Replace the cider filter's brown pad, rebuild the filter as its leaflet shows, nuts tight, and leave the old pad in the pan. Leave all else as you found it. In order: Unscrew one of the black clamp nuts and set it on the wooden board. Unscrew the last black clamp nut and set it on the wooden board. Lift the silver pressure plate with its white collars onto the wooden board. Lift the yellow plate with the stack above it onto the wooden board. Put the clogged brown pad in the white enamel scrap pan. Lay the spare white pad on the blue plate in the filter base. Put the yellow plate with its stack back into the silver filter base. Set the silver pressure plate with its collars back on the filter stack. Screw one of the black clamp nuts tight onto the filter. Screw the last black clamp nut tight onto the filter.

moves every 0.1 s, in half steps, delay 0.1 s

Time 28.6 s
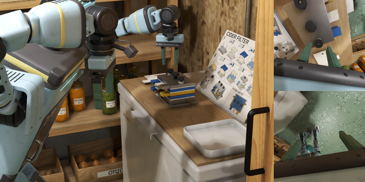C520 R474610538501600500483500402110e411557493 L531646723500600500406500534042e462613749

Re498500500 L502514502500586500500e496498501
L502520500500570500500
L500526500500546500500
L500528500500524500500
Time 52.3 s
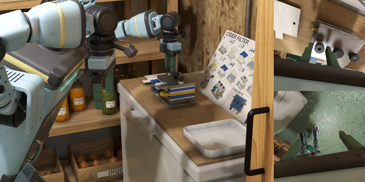C520 R474610538501600500483500402110e411557494 L532652723500600500530500405037e461615749

L500500500500618500500e498496502
L500500500500618500500
L500500500500618500500
L500502500500618500500
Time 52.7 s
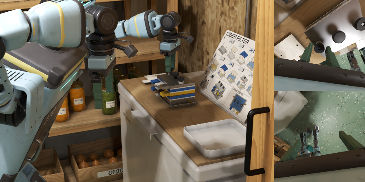C520 R474610538501600500483500402110e411556494 L532652723500600500445500416037e461615749

L500500500498618500500
Re500502500 L500500500498620500500e500496500
L500500500500618500500
L500498500500618500500
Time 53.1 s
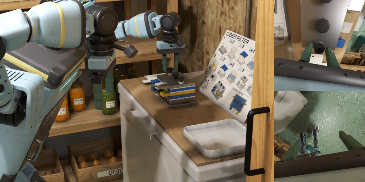C520 R474610538500600500483500402110e411556494 L532653723500600500401500490037e461615749

L500500500500618500500
L500500500498618500500
L500500500498618500500
Re500502500 L500500500500618500500e498494500
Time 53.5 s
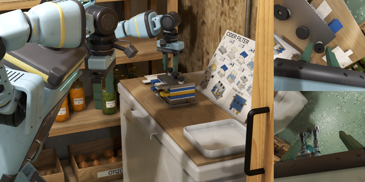C520 R474610538501600500483500402110e411557494 L532652723500600500429500570037e461615749

L500500500500618500500
L500498500498610500463
L500502500500570500500
hold
